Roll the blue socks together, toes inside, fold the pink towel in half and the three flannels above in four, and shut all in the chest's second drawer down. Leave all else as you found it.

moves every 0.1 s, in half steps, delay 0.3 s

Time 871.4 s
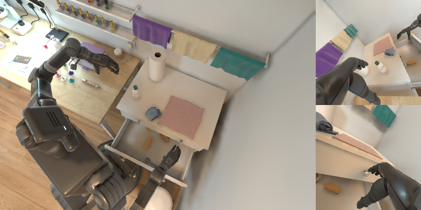C565 R534780295516590541567460562095t515492624i521601626m504602625r487603622l473598605e469738193 L435703395518598499402518505096t515512623i521394624m504394625r487393622l472396602e342704383

hold
R503500500
hold
R502498501t500496499i500505498m500504500r501503500l499506497
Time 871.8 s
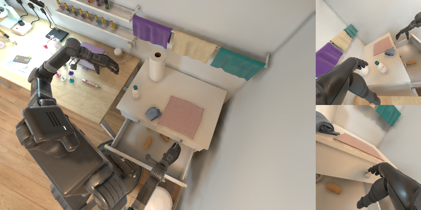C565 R534778297515591538567463564095t515492624i521601626m504602625r487603622l473598605e471740196 L435703395518598499402518505096t515512623i521394624m504394625r487393622l472396602e342704382

R499486507496500502500r501504500
R497472516492502504500r500503500
R495454525488500506500
R491440534484500507500
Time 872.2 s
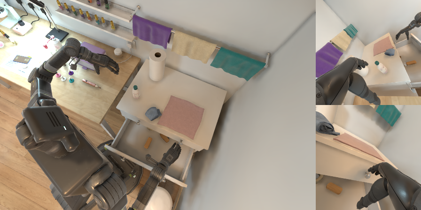C565 R534778297515591538567463564096t515490624i521601626m504604625r488605622l473601604e472740196 L435703395518598499402518505096t515512623i521394624m504394625r487393622l472396602e342704382

R486428546478500511500
R482422557476500511500
R478424562476502511500
R474430564480502509500
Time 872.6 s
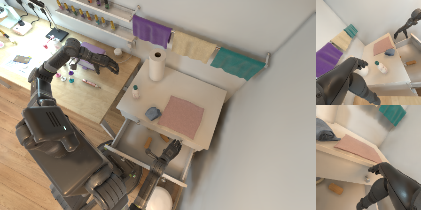C565 R532769302511595529568472567096t515488623i521601626m504606625r487607622l472604602e476742200 L435703395518598499402518505096t515512623i521394624m504394625r487393622l472396602e342704382

R470436569488504508500
R465438575492504507500
R460442581495506506500
R458452584495506506500e519498626
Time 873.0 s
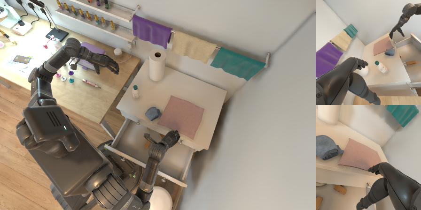C565 R527755314505599515571486569096t515488623i521601626m504606625r487607622l472604602e488748220 L435703395518598499402518505096t515512623i521394624m504394625r487393622l472396602e342704383

R455464584496506505500e527486609
R453476583496504505500e545472588
R453490580e540470571
R450500578e536468560
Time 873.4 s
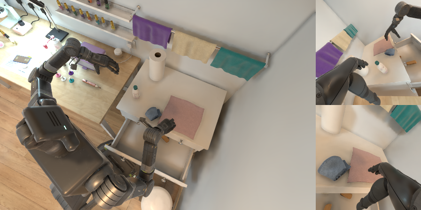C565 R519745330501599511574491567096t515488623i521601626m504606625r487607622l472604602e493749245 L435703395518598499402518505096t515512623i521394624m504394625r487393622l472396602e342704383

R453508568500500500500e531470551
R459510557e531470541
R469512542e527474530
R476510530e522480520
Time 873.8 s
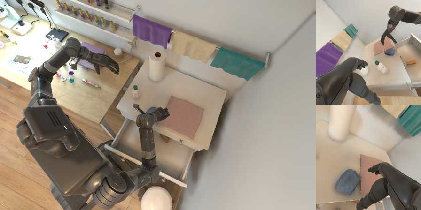C565 R509743346500600510575494566096t515488623i521601626m504606625r487607622l472604602e501744261 L435703396518598499402518505096t515512623i521394624m504394625r487393622l472396602e342704383

Re512488510
R497500503
hold
hold
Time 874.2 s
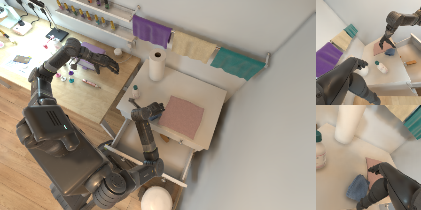C565 R503745354501600509575493565096t515488623i521601626m504606625r487607622l472604602e506739267 L435703396518598499402518505096t515512623i521394624m504394625r487393622l472396602e342704383

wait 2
R498502499500504500500
R498508499497508500500
R498516499496512499500
R500522500496514499500
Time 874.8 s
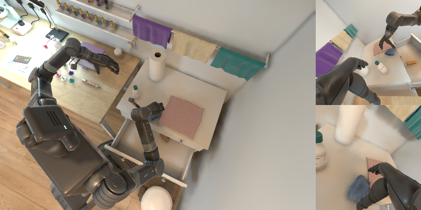C565 R503745354500600510575493566096t515488623i521601626m504606625r487607622l472604602e507738268 L435703396518598499402518505096t515512623i521394624m504394625r487393622l472396602e342704383

R498526499494516501500
R498530499494516501500
R501534498496512499500
R501540498
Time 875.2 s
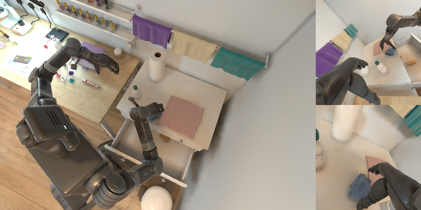C565 R503748354501600507580494560096t515488623i521601626m504606625r487607622l472604602e505739269 L435703396518598499402518505096t515512623i521394624m504394625r487393622l472396602e342704383

R501536498
R500526497
R500514500500500500500
hold
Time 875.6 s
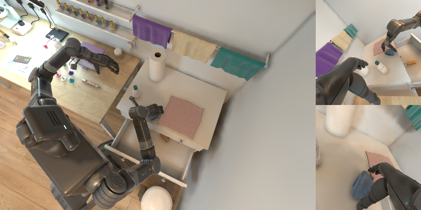C565 R503755354502600504584496554096t515488623i521601626m504606625r487607622l472604602e502741269 L435703396518598499402518505096t515512623i521394624m504394625r487393622l472396602e342704383

hold
hold
hold
hold
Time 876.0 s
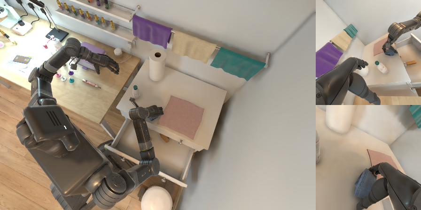C565 R502759354502600504584496553096t515488623i521601626m504606625r487607622l472604602e501742268 L435703395518598499402518505096t515512623i521394624m504394625r487393622l472396602e342704383

R501498496
hold
hold
R501498498
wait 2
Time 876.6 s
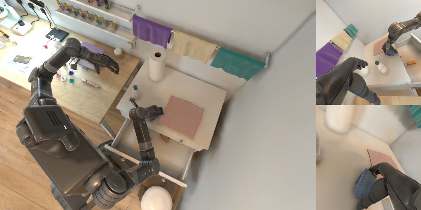C565 R503759354502600504584496554096t515488623i521601626m504606625r487607622l472604602e501742268 L435703396518598499402518505096t515512623i521394624m504394625r487393622l472396602e342704383

Rt500504501i500498500m500495500r500495500l500497502
R503498500499500502500t500507502i500495500m500492500r500492500l500494503
Rt500512501i500493499m500488500r500489500l500491505
Rt500512500m500489500r500489500l500492504
Rt500505500i500497498m500495500r500496500
Rt500502500i500500499m500497500r500496500
Rt500503500r500495500l501496501
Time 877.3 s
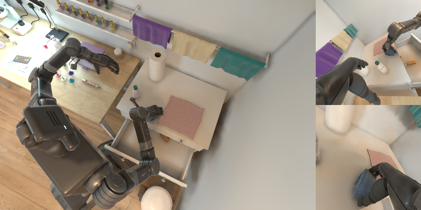C565 R503759354501600503584497554080t515498625i521592627m504595625r487596622l472596606e501741268 L435703396518598499402518505096t515512623i521394624m504394625r487393622l472396602e342704383

Rt500508500i500498500m500498500r500494500l501495501
Rt500507500i500497500m500498500l500497501
Rt500506500i500496500m500497500r500497500l500498500
Rt500505500i500496500m500496500r500496500l500497500
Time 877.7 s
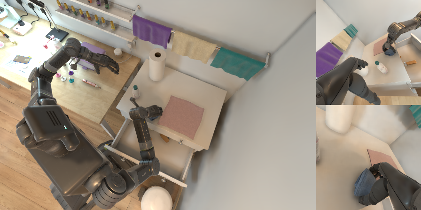C565 R503759354501600503584497554072t515504625i521591625m504591625r487589622l473590609e501741268 L435703396518598499402518505096t515512623i521394624m504394625r487393622l472396602e342704383

R501496498t500505500i500496500m500496500r500496500l500496500
Rt500505500i500496500m500496500r500495500l500496500
R500494500t500505500i500495500m500496500r500496500l500496500
R500494500t500505499i500495500m500496500r500495500l500496500
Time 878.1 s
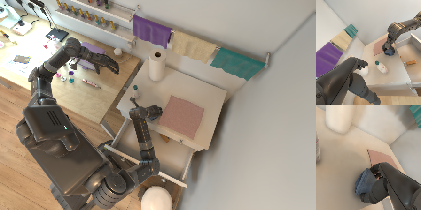C565 R503759354501600503584497554060t515511625i521587625m504587625r487585622l473586609e501741268 L435703396518598499402518505096t515512623i521394624m504394625r487393622l472396602e342704383

R501492498t500505499i500495500m500496500r500496500l500496500
R501492498t500505500i500496500m500495500r500495500l500496500
Rt500504500i500496500m500495500r500496500l500496500
R501496498t500504500i500496500m500495500r500496500l500496500
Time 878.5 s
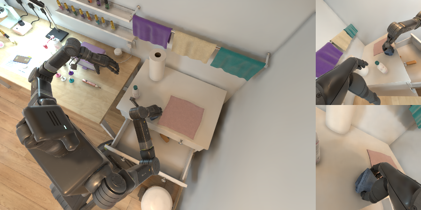C565 R503758354501600503584497554049t515517624i521581625m504582625r487579622l473581609e501741269 L435703396518598499402518505096t515512623i521394624m504394625r487393622l472396602e342704383

Rt500504499i500495499m500496499r500496500l500496500
Rt500505499m500496499r500496500l500496500
Ri500497500r500496500l500496500
Ri500498500m500498500
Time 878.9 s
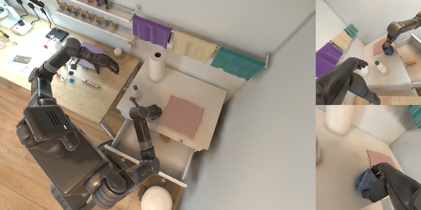C565 R503757354501600503584497554038t515522624i521576625m504576625r487574622l473575609e501741269 L435703396518598499402518505096t515512623i521394624m504394625r487393622l472396602e342704383

Rt500502500i500497500m500498500r500498500l500498500
Rr500498500
Rm500498500l500498500
Rr500498500l500498500
Rt500499500l500498500
Rt500498501i500500501r500498500
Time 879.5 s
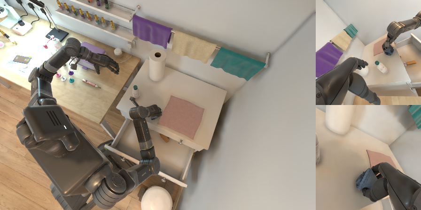C565 R503757354501600503584497554028t515527623i521570625m505571625r488568622l472569609e501741269 L435703396518598499402518505096t515512623i521394624m504394625r487393622l472396602e342704383

R500498497i500501501
R500492497r500500499
R497484497t500499500m499501501r500503500l500503500
R497470497t500498500r500506500l500505500e507492513
R494460495501500498500t500498500l500505500e509488518
R491456492
R488458490501498496500
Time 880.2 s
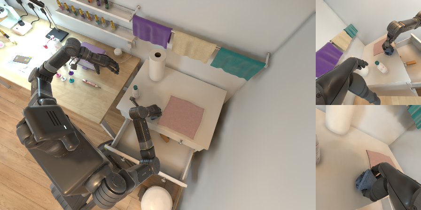C565 R503756354501600503584497554031t515524624i521571626m504571625r488567621l472569609e501741269 L435703396518598499402518505096t515512623i521394624m504394625r487393622l472396602e342704383

R484458487502492494500
R483460486503488493500
R483468486505490494500
R486474489504492495500
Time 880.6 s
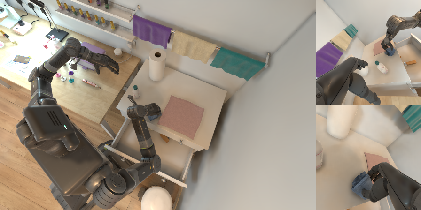C565 R501748353503600504584496554033t515523624i521571626m504571626r488572622l472573609e502739272 L435703396518598499402518505096t515512623i521394624m504394625r487393622l472396602e342704383

R489484491503494497500
hold
hold
hold
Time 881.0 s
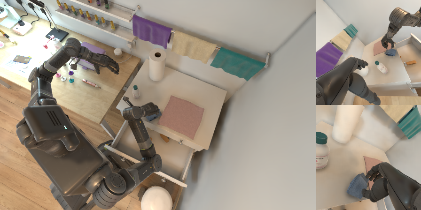C565 R497742351507599507580490559033t515523624i521571626m504571626r488572622l472574609e503738272 L435703395518598499402518505096t515512623i521394624m504394625r487393622l472396602e342704383

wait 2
R506506502499504502500t500497500i500503500m500503500r500503500l500503500
R511514506499508504500t500498500i500502500m500502500r500502500l500502500
R515528507498512506500t500493500i500507500m500507500r500507500l500507500
R517538508496514505500t500488500i500511500m500511500r500511500l500510500
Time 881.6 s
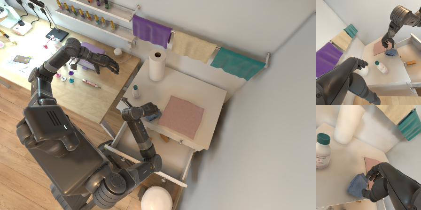C565 R497741351508599508579489560033t515523624i521571626m504571626r488572622l472574609e504738272 L435703396518598499402518505096t515512623i521394624m504394625r487393622l472396602e342704383

R515546507497514503500t500484500i500516500m500515500r500514500l501512500
R511548506500512500500t500483500i500517500m501517500r500516500l501512498
R506546502t500483500i500517500m501517500r500517500l500512496e495510483
R503544500t501487500m500514500l499512495e498508483
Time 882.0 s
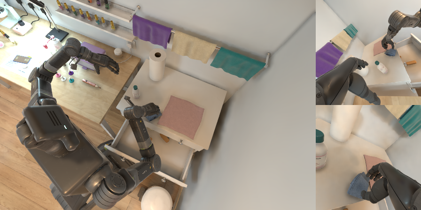C565 R499746352505600505583493555049t515515624i521579626m503579626r487579622l472581609e502739272 L435703396518598499402518505096t515512623i521394624m504394625r487393622l472396602e342704383

R503536497t501492499i500506499m500508499r500508499
R500528497t500497499
R500518497
R501512498r500501500
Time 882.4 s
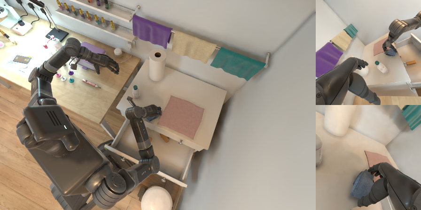C565 R500755353505600505586493550092t515494625i521601626m504600626r487600622l473597606e500741270 L435703396518598499402518505096t515512623i521394624m504394625r487393622l472396602e343704383

R501506498
hold
hold
hold
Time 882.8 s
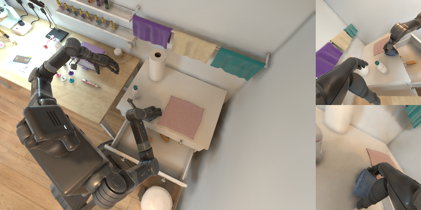C565 R500760353505600505586493550096t515491624i521600626m504604625r487604621l472602603e500742267 L435703396518598499402518505096t515512623i521394624m504394625r487393622l472396602e343704383

Rt500507501i500499500m500494501r500494500l500498501
R500496500t500509501i500496500m500491501r500491500l501496502
R500498500t500512500i500493499m500488500r500488500l501494503
Rt500504500m500496500r500494500l500494503
R501500498t500504500i500497498m500496500r500495500l500493503
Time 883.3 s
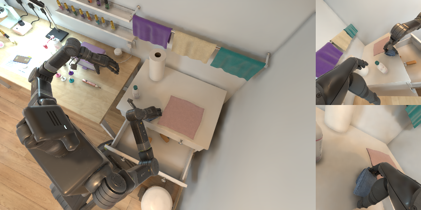C565 R500760353505600505586493550089t515495624i521598627m504600626r487600621l472601604e500742267 L435703396518598499402518505096t515512623i521394624m504394625r487393622l472396602e342704383

Rt500505500i500505499l500496502
Rt500511500i500502501m500496500l500497501
Rt501516499i500497501m500495499r500498500l500498501
Rm500495499r500498500l500498501
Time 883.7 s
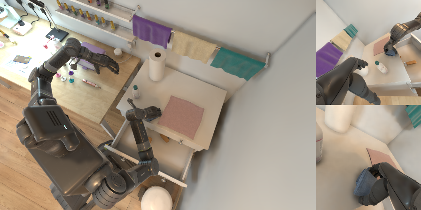C565 R500760353505600505586493550074t515503625i521591626m504592626r487591621l472593608e500742268 L435703396518598499402518505096t515512623i521394624m504394625r487393622l472396602e342704383

Rt500497500i500502499m500498500r500497500l500498500
R501500498i500498499m500497501r500495500l500496500
Rt499496500i500492499m500495500r500495500l500495500
Rt500504500i500490500r500495500l499495499
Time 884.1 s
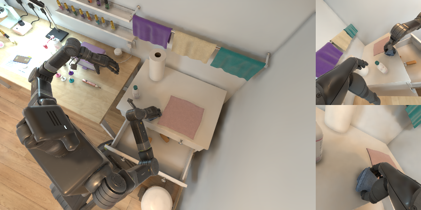C565 R500760353505600505586493550055t516518624i521590626m504586625r487588621l472589609e500742267 L435703396518598499402518505096t515512623i521394624m504394625r487393622l472396602e342704383

Rt500504500i500489500m500495500r500495500
Rt500503500i500495500m500495500r500495500
Ri500496500
Rt500505500m500499500r500495500l500497500
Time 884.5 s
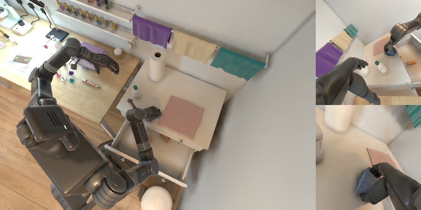C565 R500760353505600505586493550053t515514624i521583626m504581625r488582621l473580611e500742267 L435703396518598499402518505096t515512623i521394624m504394625r487393622l472396602e342704383

Rt500511499i500495500m500498500r500495500l500496500
Rt501512498i500494499m500497499l500496500
Rt501511498i500493499m500496499r500496500l500496500
Rt501510498i500493499m500495499r500496500l500496500
